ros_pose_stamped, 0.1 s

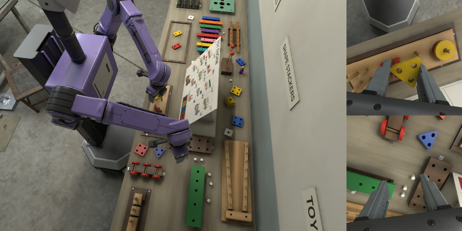R 530 -321 151, 0 0 -100, -48 88 0, 56. L 386 -37 114, -17 11 -98, 49 87 1, 47. Base. Camera 551 -605 950, -6 49 -87, 99 14 1
right_pose: {position: {x: 0.5305, y: -0.3214, z: 0.1505}, orientation: {x: -0.248, y: 0.969, z: 0.001, w: 0.002}}
right_gripper: {position: 0.0561}
left_pose: {position: {x: 0.3860, y: -0.0368, z: 0.1136}, orientation: {x: -0.252, y: -0.962, z: -0.033, w: 0.095}}
left_gripper: {position: 0.0465}
base: {forward: 0.0000, left: 0.0000, turn_left: 0.000}

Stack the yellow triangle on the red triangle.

right_pose: {position: {x: 0.5307, y: -0.3204, z: 0.1507}, orientation: {x: -0.248, y: 0.969, z: 0.001, w: 0.001}}
left_pose: {position: {x: 0.3894, y: -0.0709, z: 0.0943}, orientation: {x: -0.261, y: -0.960, z: -0.029, w: 0.093}}
left_gripper: {position: 0.0360}
